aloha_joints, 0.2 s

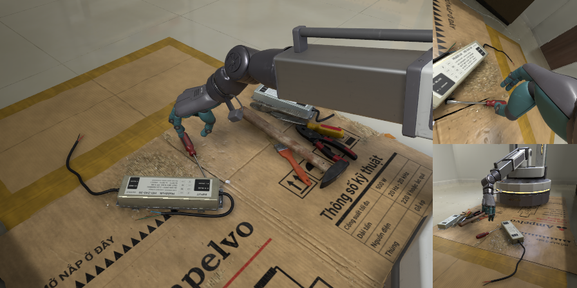R joints 3 73 192 30 -40 -64, 797 26 117, 15 -12 -98, 77 64 4, 38, tips 15 21 122, 24 74 123, 6 74 123, -8 32 79, -18 32 70. Torso joints 10. Camera 325 434 655, 51 -53 -68, -72 -69 0
[0.052, 1.272, 0.192, 0.523, -0.703, -1.112, 0.41, 0.015, 0.021, 0.122, 0.024, 0.074, 0.123, 0.006, 0.074, 0.123, -0.008, 0.032, 0.079, -0.018, 0.032, 0.070, 0.010]

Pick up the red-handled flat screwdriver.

[0.077, 1.266, 0.216, 0.604, -0.756, -1.347, 0.41, 0.015, 0.021, 0.122, 0.024, 0.075, 0.123, 0.006, 0.075, 0.123, -0.009, 0.032, 0.078, -0.018, 0.032, 0.072, 0.010]
